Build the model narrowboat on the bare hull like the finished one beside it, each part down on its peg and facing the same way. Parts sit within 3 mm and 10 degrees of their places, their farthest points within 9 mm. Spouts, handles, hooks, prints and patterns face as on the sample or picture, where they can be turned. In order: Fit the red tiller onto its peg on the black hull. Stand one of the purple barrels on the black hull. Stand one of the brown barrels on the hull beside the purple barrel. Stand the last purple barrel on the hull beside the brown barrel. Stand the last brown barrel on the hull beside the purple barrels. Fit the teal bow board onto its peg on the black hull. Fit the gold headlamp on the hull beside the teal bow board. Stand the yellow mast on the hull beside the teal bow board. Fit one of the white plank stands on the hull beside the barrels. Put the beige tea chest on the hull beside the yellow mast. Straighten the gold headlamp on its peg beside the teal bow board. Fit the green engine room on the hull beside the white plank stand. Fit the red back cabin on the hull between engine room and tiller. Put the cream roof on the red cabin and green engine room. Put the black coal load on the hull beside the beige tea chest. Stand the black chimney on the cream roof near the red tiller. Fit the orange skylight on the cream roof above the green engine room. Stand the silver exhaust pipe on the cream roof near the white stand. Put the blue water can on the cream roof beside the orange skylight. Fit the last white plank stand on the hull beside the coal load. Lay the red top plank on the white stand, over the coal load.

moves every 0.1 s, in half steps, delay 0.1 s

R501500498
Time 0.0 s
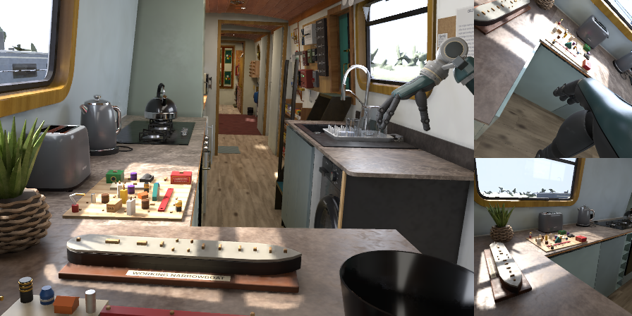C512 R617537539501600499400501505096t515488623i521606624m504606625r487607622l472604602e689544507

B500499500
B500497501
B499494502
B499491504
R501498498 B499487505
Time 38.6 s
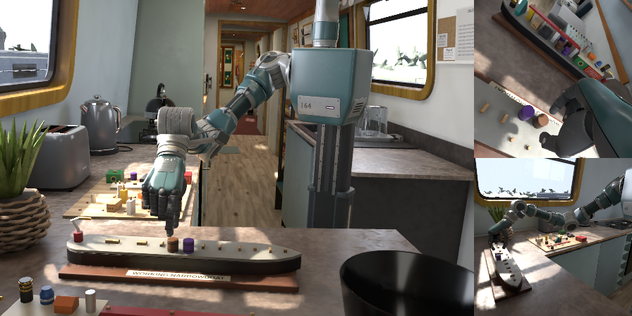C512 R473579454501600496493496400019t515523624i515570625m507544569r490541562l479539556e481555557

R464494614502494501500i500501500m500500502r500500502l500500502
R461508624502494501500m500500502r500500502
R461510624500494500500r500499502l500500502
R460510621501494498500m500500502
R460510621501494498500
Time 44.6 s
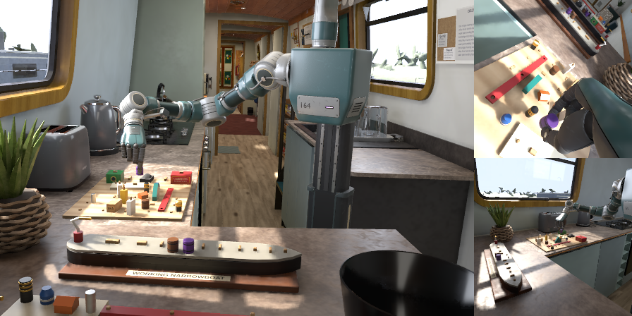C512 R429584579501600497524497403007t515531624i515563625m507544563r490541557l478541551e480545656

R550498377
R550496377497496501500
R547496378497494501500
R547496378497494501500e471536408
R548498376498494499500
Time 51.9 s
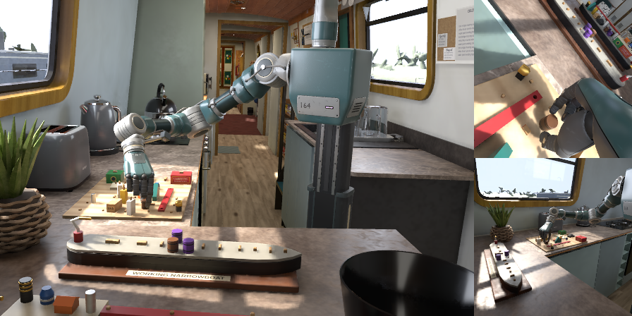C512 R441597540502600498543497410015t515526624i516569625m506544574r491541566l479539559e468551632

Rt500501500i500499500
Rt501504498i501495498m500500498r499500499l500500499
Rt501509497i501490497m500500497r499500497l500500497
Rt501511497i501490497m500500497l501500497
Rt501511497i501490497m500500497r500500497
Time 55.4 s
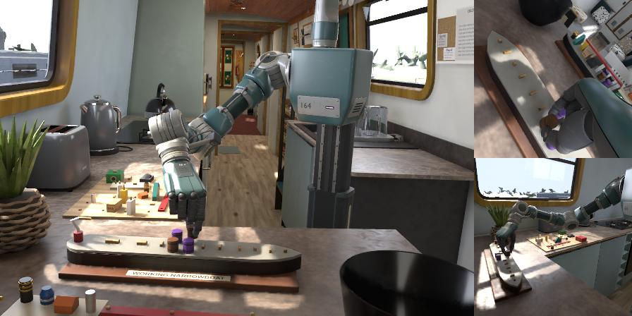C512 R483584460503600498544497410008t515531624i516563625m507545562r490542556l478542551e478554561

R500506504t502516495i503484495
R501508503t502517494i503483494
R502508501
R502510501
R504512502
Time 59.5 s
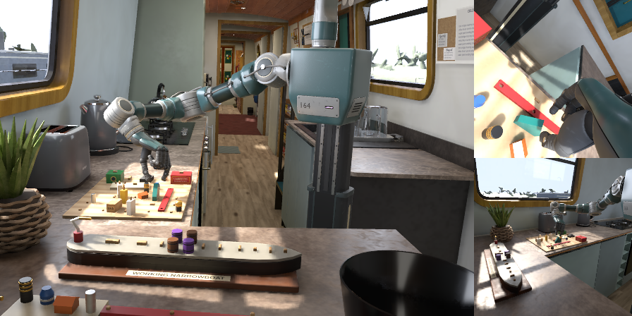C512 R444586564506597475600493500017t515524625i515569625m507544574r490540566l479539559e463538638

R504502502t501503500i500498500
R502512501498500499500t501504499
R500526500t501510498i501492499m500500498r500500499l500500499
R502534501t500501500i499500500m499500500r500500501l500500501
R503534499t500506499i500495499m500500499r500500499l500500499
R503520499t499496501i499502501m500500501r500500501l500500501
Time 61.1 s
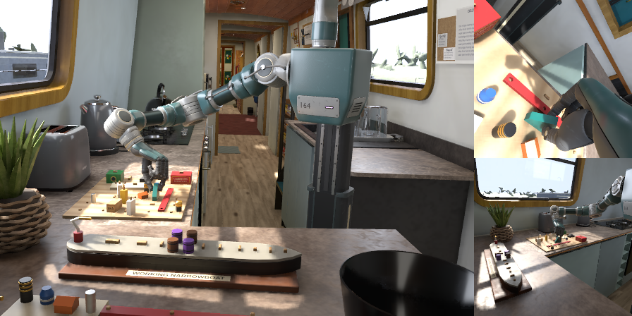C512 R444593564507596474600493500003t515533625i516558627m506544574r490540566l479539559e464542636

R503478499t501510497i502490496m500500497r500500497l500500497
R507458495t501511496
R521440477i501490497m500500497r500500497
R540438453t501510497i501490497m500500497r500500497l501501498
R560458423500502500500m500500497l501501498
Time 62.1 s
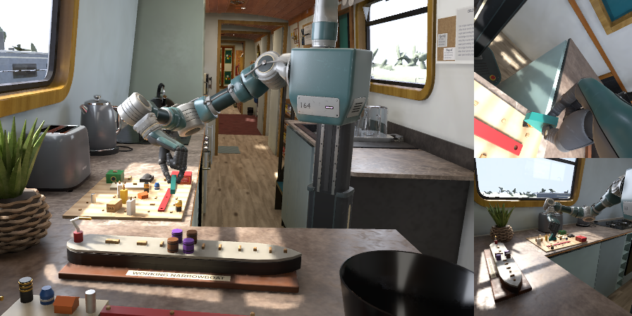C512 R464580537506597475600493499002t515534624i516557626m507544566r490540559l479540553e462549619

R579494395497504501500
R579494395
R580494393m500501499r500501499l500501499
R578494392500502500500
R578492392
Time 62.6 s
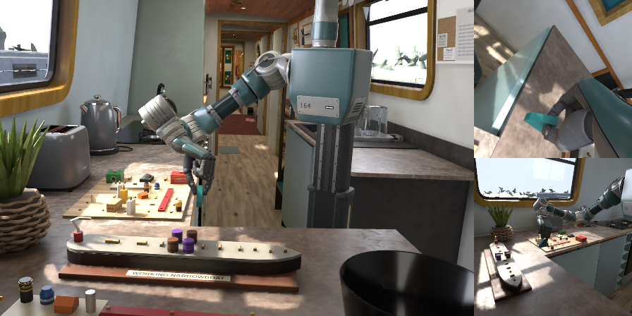C512 R484578508505597475600494497002t515534624i516557626m507544563r490541557l478541551e467557593

R579492395r499501499
R579494395498502499500
R577494394
R577494394500502500500
R577494394499504502500
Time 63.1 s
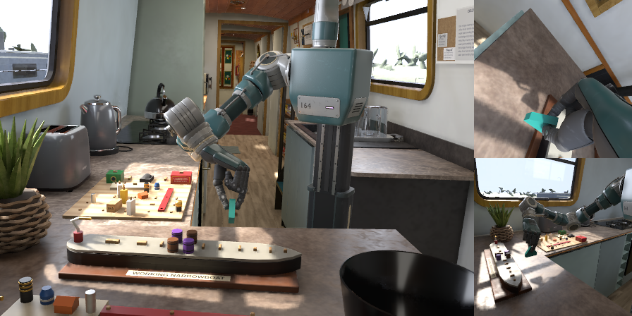C512 R507577476505597476600493495002t515534624i516557626m507545563r489543556l478542551e480555559

R573494403
R564498416
R543514443
R522528471
R506524492
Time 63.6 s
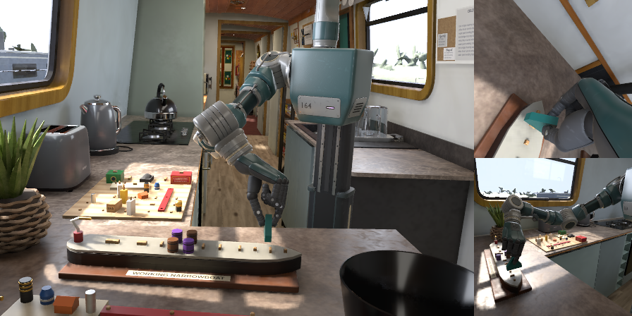C512 R522577455504597476600494494002t515534624i516557626m507545563r489543556l478542551e491549543

hold
hold
R502498501
Rt502514496i503486495l500500501
R503502499498502499500t503526489i505475488m500500502r500500501l501499501
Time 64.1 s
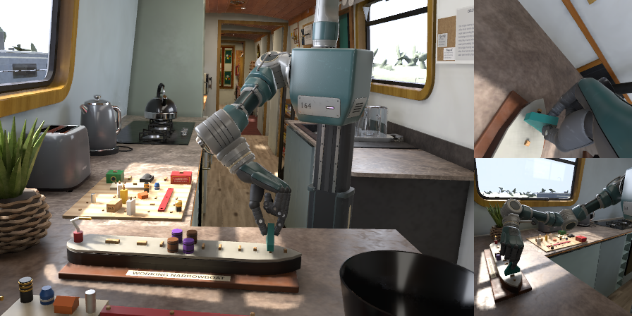C512 R523580454504597475600494494002t515534624i516557626m507545563r489543556l478542551e492549543

R504506500498504499500t506538480i508463478m500500501
R504508500t506538479i508462476
R503506499t506538479m500500499r500501499
R502510501l500501499
R504514502
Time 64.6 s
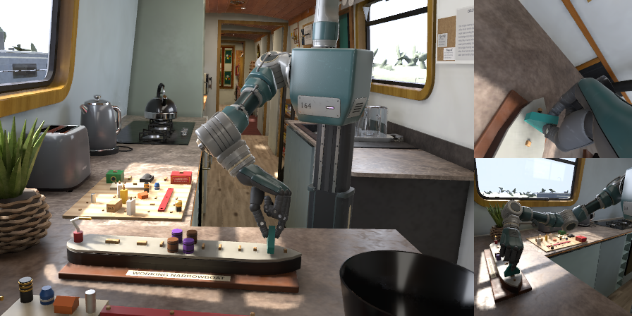C512 R523582453504597474599494492000t515536623i516557626m507545564r490543557l479541552e492550544

R502518501
R503520499
R503516499
hold
hold
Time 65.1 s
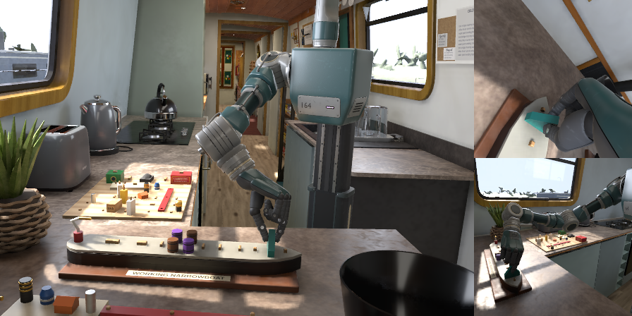C512 R523584453504596474599493492000t514536623i516557626m507545563r490543556l478542551e493551544

R503508499t503520492i504478491
R502500501t499500500i500499500
R502500501t500499500i500501500
R502500501t500499500i500501500
R504500502500500500500t500499499i500502499
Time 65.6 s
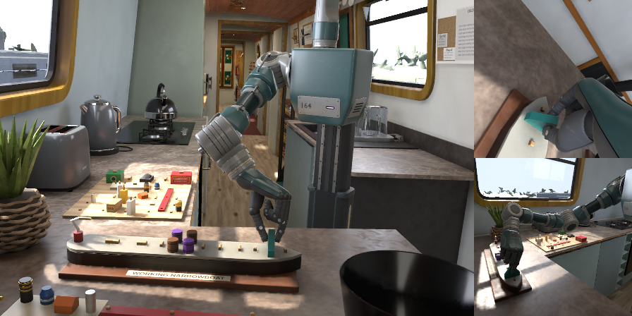C512 R523584453504597474599493492003t514534624i516559626m507545563r490543556l478542551e493551544

R503494504t500498499i499502499
R503478504t500492500i499509499m500498503r500498503l501498502
R499460506500502500500t500491501i499509500m500498504r500499503l500499503
R488448523503510499500t501494501m500499508r500498506l501498506
R473448547504518500500r500500504l500499504
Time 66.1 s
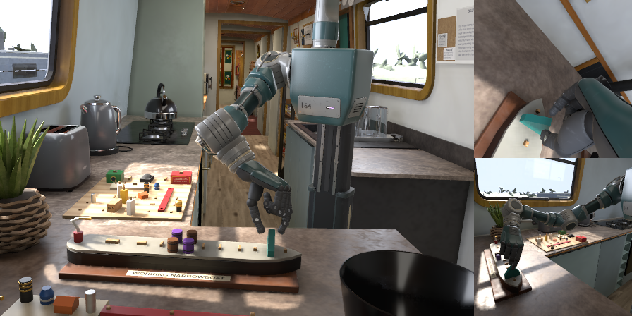C512 R522578454504597475599493491015t514526624i515568625m507543567r490542559l478541553e492550544

R452474576507528499500r500500502
R437504596508536497500m499500502r500500502l500500502
R433520603510540498500m499500502r500500502
R433522603510540498500m500500502r500500502
R434522601511540497500m500501502r500500502l501500501
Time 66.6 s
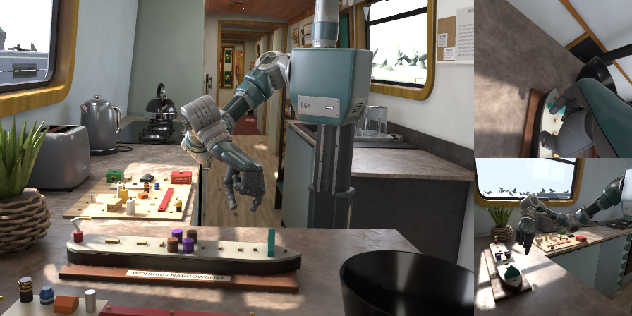C512 R507576476498598481592494461017t515525624i515569625m506543573r490541564l478540558e479558564

R435522599509540496500
R435522599509540496500r500499501l501500501
R434520601509540496500r500499501
R433520603507540495500
R432520600507540495500
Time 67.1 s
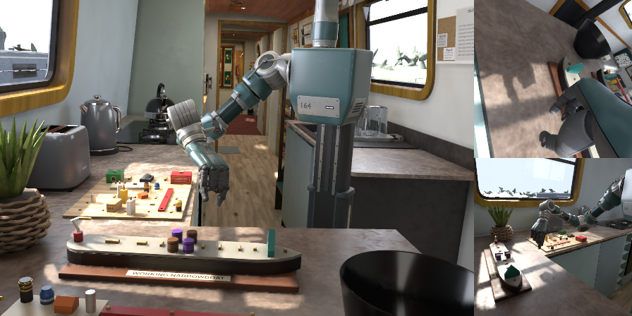C512 R488581504497599489571495429017t515525624i515569625m506544574r490540566l479539559e472563596

R432522600508540493500
R435520599506538492500e506476618
R440518590505536494500
R448516579505532496500
R462518557504522497500
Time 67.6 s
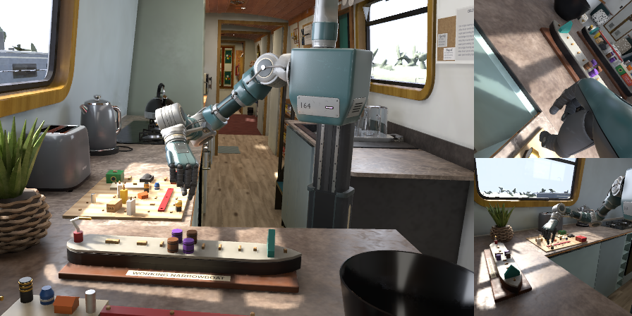C512 R470587530501600495541495409017t515525624i515569625m506544574r490540566l479539559e472558629

R476518537504514497500
R489512517
R500504504500502500500
hold
R504498500
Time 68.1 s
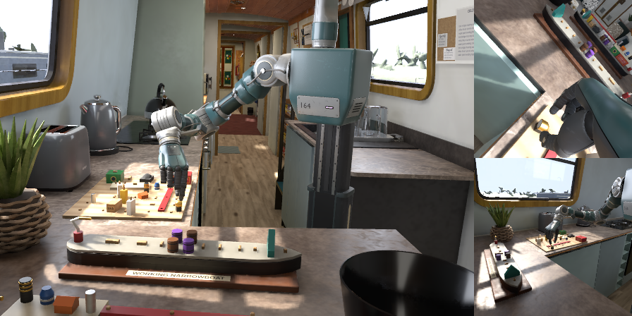C512 R466590537502600496532496405017t515525624i515569625m506544574r490540566l479539559e474554639

R502500501
R500510500
R501522498
R503524499
R502520501
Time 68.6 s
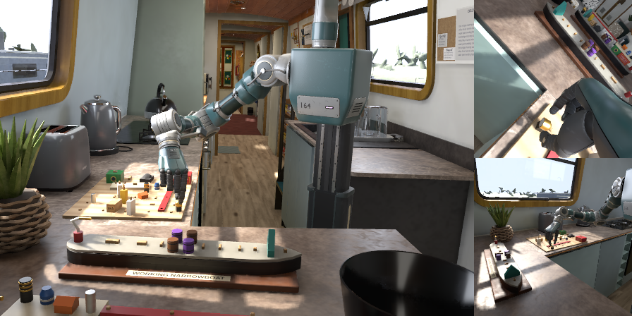C512 R465593537502600496532496406017t515525624i515569625m506544574r490540566l479539559e474555638

R502512501
hold
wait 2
Rt500505500i500495500
Rt500510500i501489500
Rt500511500i501488500
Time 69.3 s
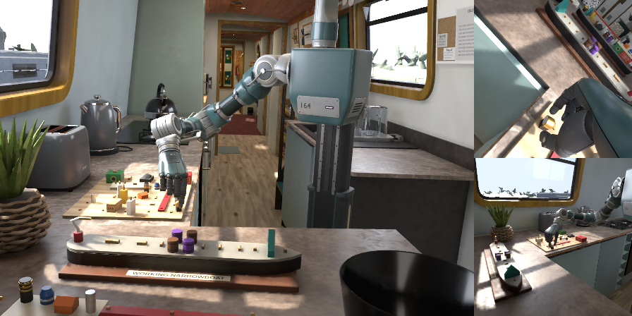C512 R465595537502600496532496406015t515526624i515569625m506544574r490540566l479539559e475556638

Rt500503499i500496499
Rt501506498i501494497m500500497r500500497l500500498
Rt501509497i502492497
Ri501493498m500500497r500500497l501500497
Ri501493498m500500497r500500497
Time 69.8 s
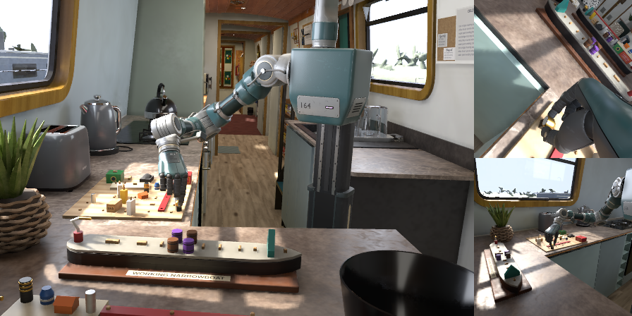C512 R465595537502600496532496406005t515532624i516561625m506544572r490540564l479540558e475556638

Ri501492498m500500497l501500498
Rm500500497r500500497l500500498
R508490497
R514478491502502501500m500500497r500501497l500500498
R530472477502504501500
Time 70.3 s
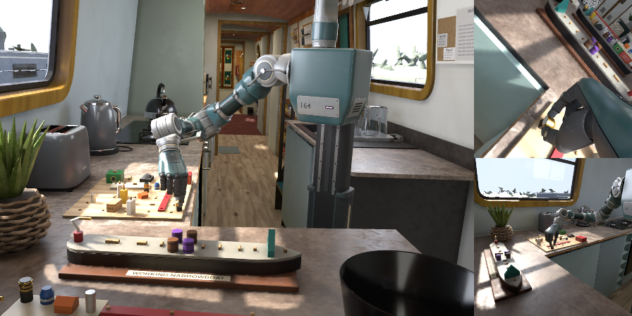C512 R466595537502600496532496406005t515532624i516561625m506544568r490540560l479540554e475556638

R551476459500508500500m500500497r500501498l500501498
R571478440500510500500e509538448
R584476429500512500500t501509497m500500497r500501498e514548429
R591474421499512502500e515548413
R591474421497512501500t501509498m500501499r499501499l500501499e520546405
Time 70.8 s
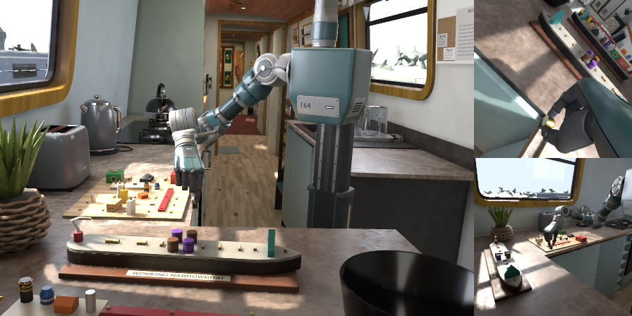C512 R479588524502600497525497403005t515533624i516561625m506544564r490541557l478541552e476563626

R587474419498514499500e526542397
R584474415500514500500e531536388
R582474412500512500500
R576474409500512500500
R571474406500514500500
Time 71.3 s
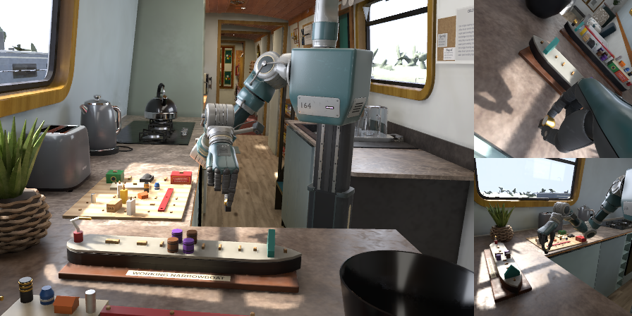C512 R502582502501600497514497401005t515533624i516561625m506545563r490542556l478542551e483573597

R568474403498514499500
R566474399498512499500e530478389
R562474397500512500500e497448393
R556474396499512502500e484428395
R553478397499514502500e511438400
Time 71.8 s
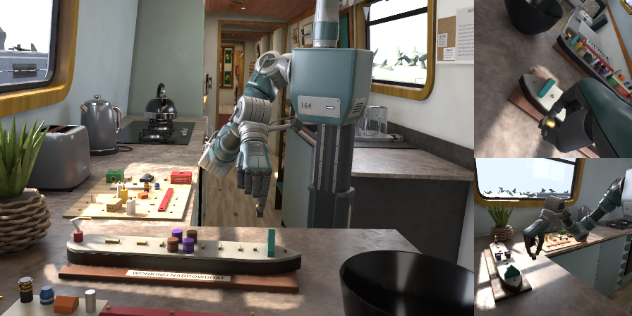C512 R520575475501600497502497400005t515533624i516561625m506545563r490542556l478542551e491568566

R550496407498512499500e539464421
R542526427498510499500
R526546455
R509550482
R501538498
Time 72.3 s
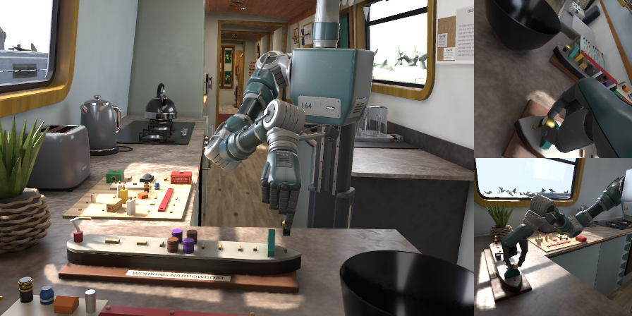C512 R531577453499600497492497400005t515533624i516561625m506545563r490542556l478542551e498560548

hold
R501504503
hold
hold
R502500501
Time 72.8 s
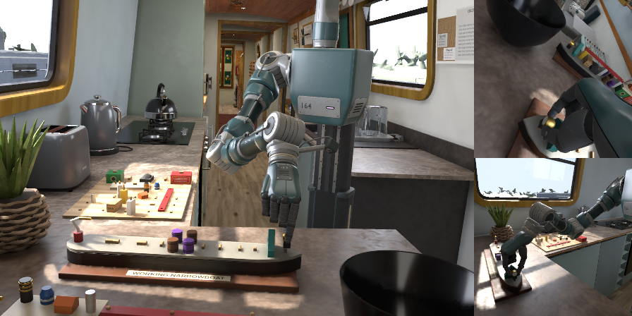C512 R531582453500600497492497400005t515533624i516561625m506545563r490542556l478542551e499562550

hold
hold
R502500501
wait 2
R501502503500502500500t502513495i502486495r500501500
R499504502499502502500t502517494i502483494
R499506502t502517494i503482493
R502508501
R502512501
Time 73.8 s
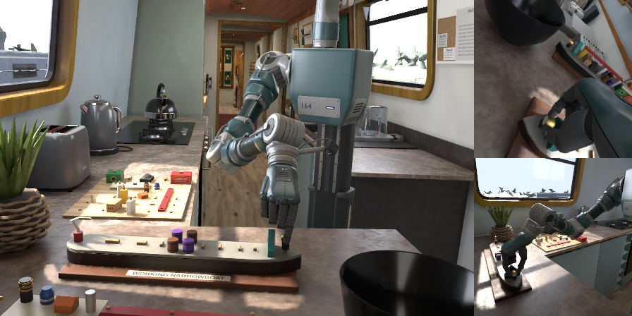C512 R530583453499600496492496400004t516533624i516561625m506545563r490543556l478542551e499562550

R502512501
R502514501
R502516501
hold
R502512501
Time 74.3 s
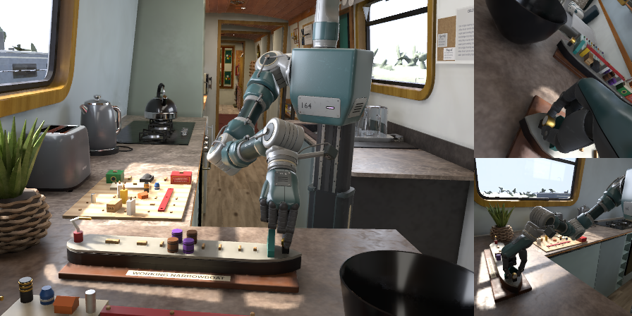C512 R530585453499600496492496400004t516533624i517560625m506545563r490543556l478542551e499563551

hold
hold
R502502501t502513496i501488496
R504494502t500503499i500497499
Rt500498500i500502500
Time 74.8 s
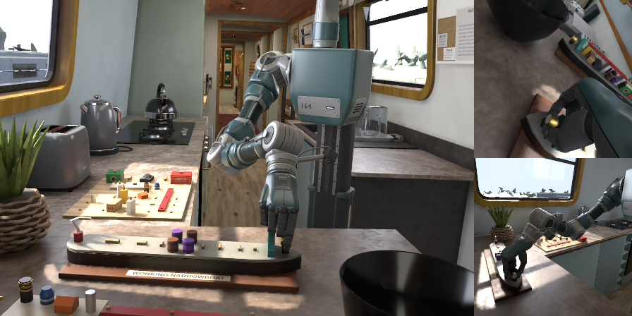C512 R530587453499600496492496400002t516535623i517559624m506545563r490543556l478542551e499563552

Rt500497500i500502500
Rt500497500i500502500
R502494501t500497500i500503500
R502478501t500496500i500504500
R501458503t500497500i500503500
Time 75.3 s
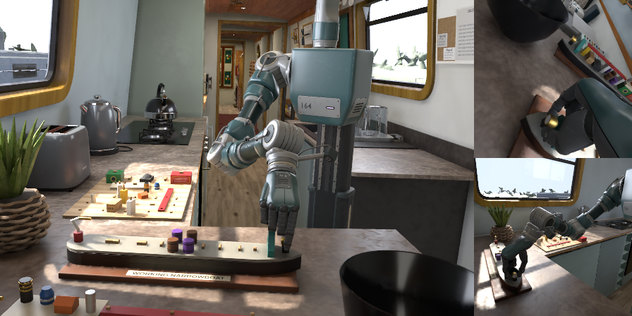C512 R530586453499600496492496400008t515531623i517563625m506545563r490543556l478542551e499563551

R491434513t500497500i499502500m500499505r500499502l500499501
R474424529502502501500t500498501i499502501m500500506r500498506l501498505
R443444554m500500506r500499504l500499504
R420476576500504500500i499501500m500501504l500499502
R407500589m500500502r500500502l500500502e431514586
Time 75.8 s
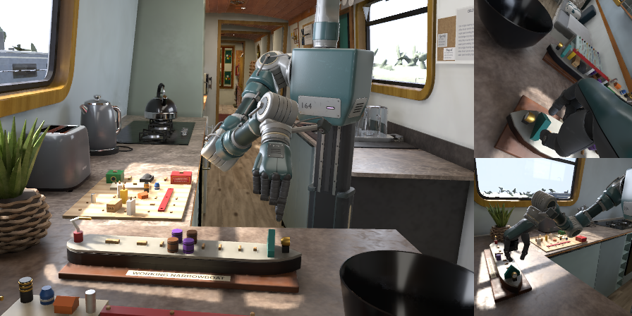C512 R524571458499600496491496401014t515527624i516567626m506545569r490541561l478540555e493560552

R406508591500504500500m500500502
R407512589500504500500r500500502
R410512586501504498500m500500502r500500502l501500502
R410512586503504499500r500500502
R409512586502504501500r500500502
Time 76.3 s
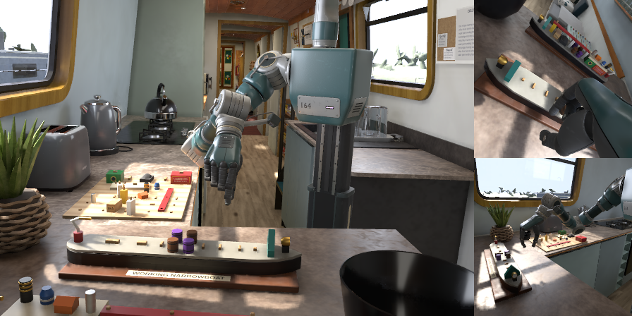C512 R496573484500600496486496401015t515526624i515567625m507545572r490541564l478540558e474563584

R408512587500504500500m500499501l500500501
R408510587500504500500r500499501
R408510587500504500500
R409512586502504501500m500500501
R410512586502504501500
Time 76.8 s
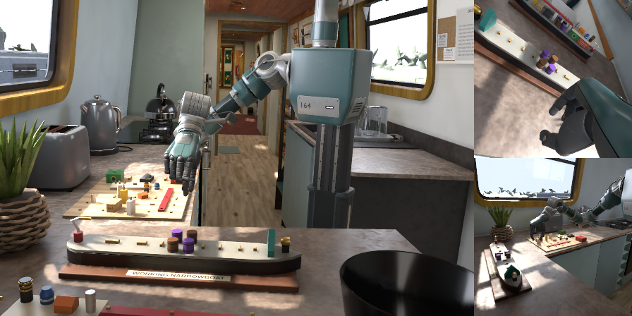C512 R473576505500600496483496402014t515526624i515567625m507544574r490540566l478540559e467558608

R409510586500504500500
R408510587500504500500
R408512587500504500500
R409512586500504500500
R409510584500504500500
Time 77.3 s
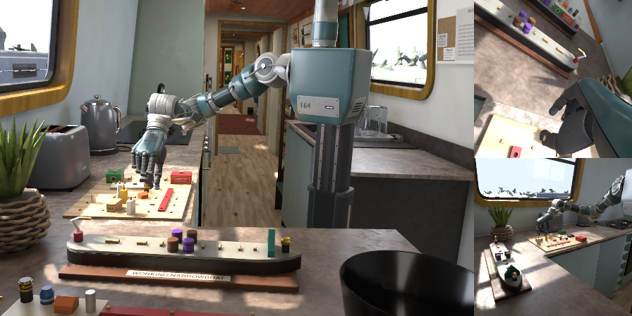C512 R445580531500600496479496402014t515526624i515567625m507544574r490540566l478540559e464539639

R417508578500504500500
R427510568502504501500
R447512551
R466514534
R485508517499502502500
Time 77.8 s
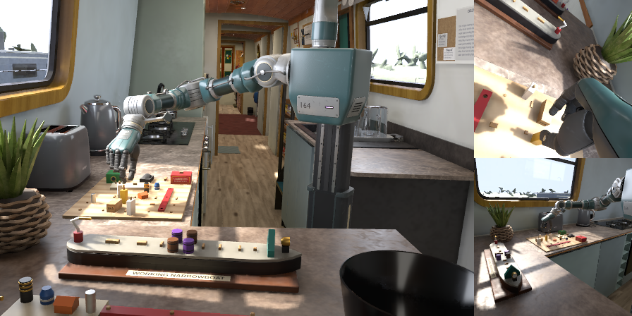C512 R426583548500600496476496403014t515526624i515567625m507544574r490540566l478540559e465529648

hold
R504500500
hold
hold
hold
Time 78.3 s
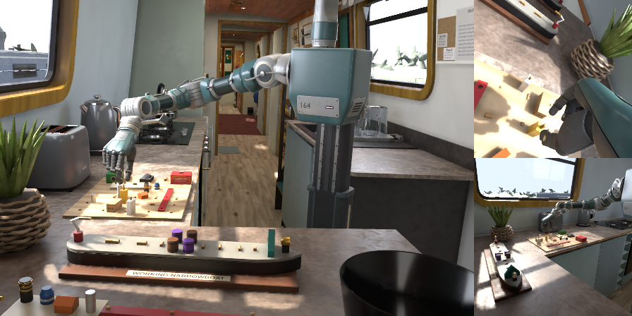C512 R424584550499600496476496403014t515526624i515567625m507544574r490540566l478540559e465529649

R504498500
hold
R504498500
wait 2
R502518501500498500500
R500536504
R501544503
R502536501
R504520500
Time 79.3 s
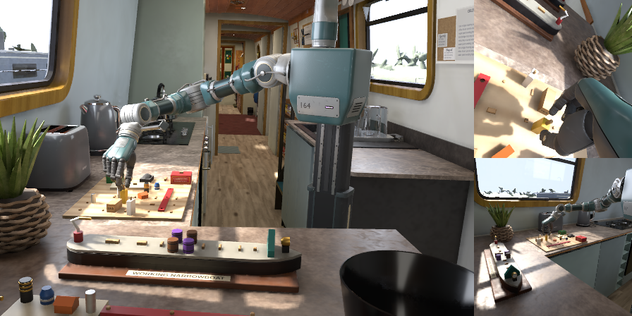C512 R423591551500600496476496403014t515526624i515567625m507544574r490540566l478540559e467534648

R504506500
hold
hold
Rt500503500i500498500
R502498501t500505500i500496500
Rt500505500
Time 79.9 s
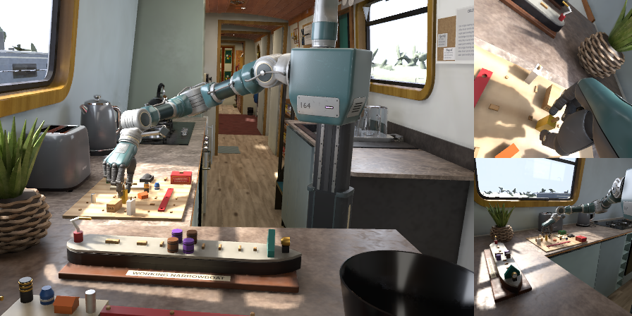C512 R423593551499600496476496403012t515528625i515566625m507544574r490540566l478540559e467534648

Rt500505500i500496500
Rt500505500i500496500
Rt499505500i500496500
Rt500501500i500499500
Rt501505498i501495498m500500499
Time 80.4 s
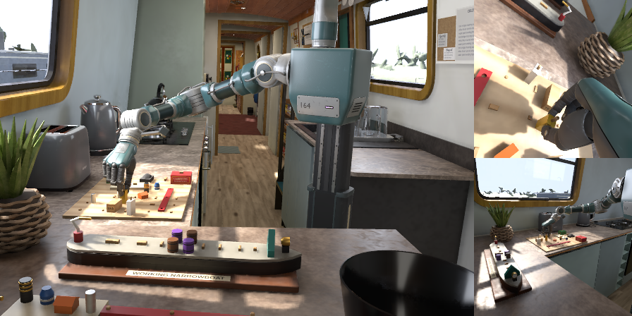C512 R423593551499600496476496403004t515534625i515562626m507544574r490540566l478540559e467534648

Rt501510496i502490496m500500497r500500497l501500498
Rt501513496i502488496
Rt501512496m500500497r500500497l501500497
Rm500500497r500500497
R504496502m500500497l501500498
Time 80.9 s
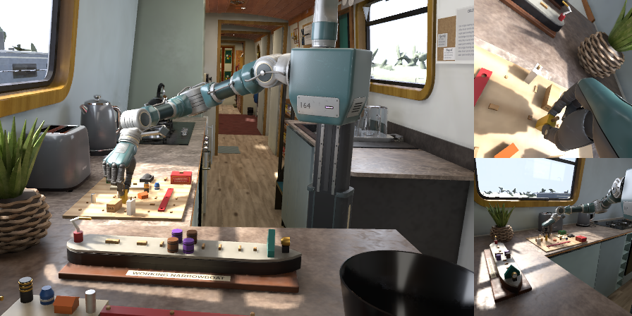C512 R423593551499600496476496403003t515535624i516561625m507544571r490540563l479540557e467534648

R504478500m500500497r500500497l500500498
R506456497
R524440479m500500497r500501497l500500498
R544440458502498501500
R567456431500496500500m500500497r500501498l500501498
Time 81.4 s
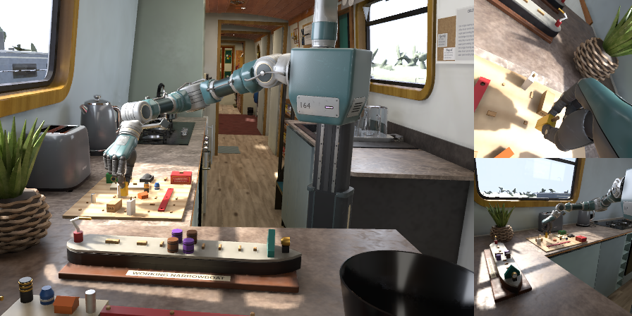C512 R425586549499600496476496403003t515535624i516561625m507544567r490540559l479540554e465530648

R583480414500496500500
R593492406500496500500m500501498r500501499
R594494405498494499500
R593494406r500501499l500501499
R592494406498496499500
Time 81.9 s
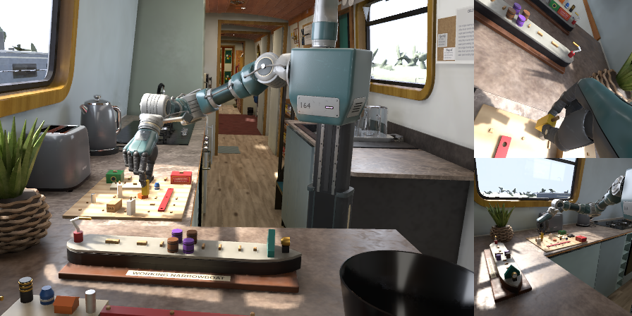C512 R446579527499600496480496402003t515535624i516561625m507545563r490542557l478541552e463543633

R592492406500496500500
R592492406500494500500
R592494406
R593494406497496501500
R593494406497496501500
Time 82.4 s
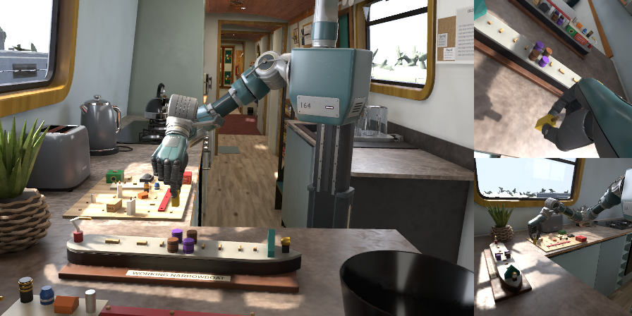C512 R470578501500600496484496401003t515535624i516561625m507545563r490542556l478542551e466557605

R592494406500496500500
R592494406500496500500
R592494406498494499500
R592494406
R591494407499496502500
